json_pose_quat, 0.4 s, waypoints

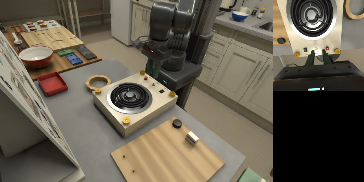R 413 149 977, 0 0 -100, -3 -100 0, 26. Base. Camera 841 507 1345, -53 -55 -65, -76 65 8
{"arm": {"position": [0.413, 0.149, 0.977], "rotation": [0.002, -1.000, 0.013, -0.002], "gripper": 0.026}, "base": [0.000, 0.000, 0.000]}

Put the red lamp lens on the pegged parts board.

{"arm": {"position": [0.405, 0.110, 0.957], "rotation": [0.000, -1.000, 0.007, 0.001]}, "base": [0.000, 0.000, -0.001]}
